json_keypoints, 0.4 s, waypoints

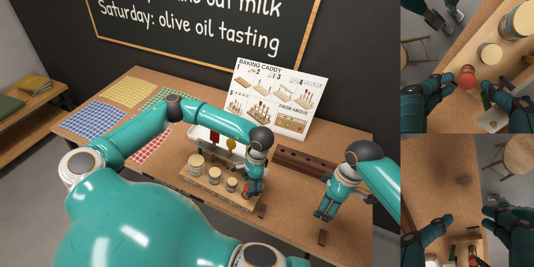R 391 -349 181, -1 0 -100, -100 7 1, 46, tips 0 -31 144, 12 31 146, -12 31 146. L 396 -120 109, -1 0 -100, 78 62 -1, 43, tips 0 31 145, 12 -30 147, -12 -30 147. Base. Camera -83 -200 828, 61 35 -71, 50 -86 0
{"right": {"points": [391.8, -349.1, 300.5, 423.9, -350.9, 180.3, 358.5, -346.3, 180.7], "thumb": [0.0, -31.3, 144.3], "index": [11.5, 31.3, 145.9], "middle": [-11.5, 31.4, 146.1]}, "left": {"points": [397.3, -119.7, 228.6, 420.6, -100.3, 108.3, 371.1, -139.6, 109.0], "thumb": [0.0, 30.6, 145.4], "index": [11.5, -29.6, 146.5], "middle": [-11.5, -29.6, 146.6]}, "base": [0.0, 0.0, 0.000]}

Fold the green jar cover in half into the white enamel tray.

{"right": {"points": [406.4, -340.2, 364.2, 440.7, -342.0, 244.0, 370.7, -337.3, 244.4], "thumb": [0.0, -34.0, 145.8], "index": [11.5, 33.2, 146.9], "middle": [-11.5, 33.3, 147.0]}, "left": {"points": [398.6, -98.8, 381.0, 425.6, -77.0, 260.9, 369.3, -118.9, 261.2], "thumb": [0.0, 34.6, 145.4], "index": [11.5, -32.6, 146.5], "middle": [-11.5, -32.6, 146.6]}, "base": [0.1, -0.1, 0.000]}
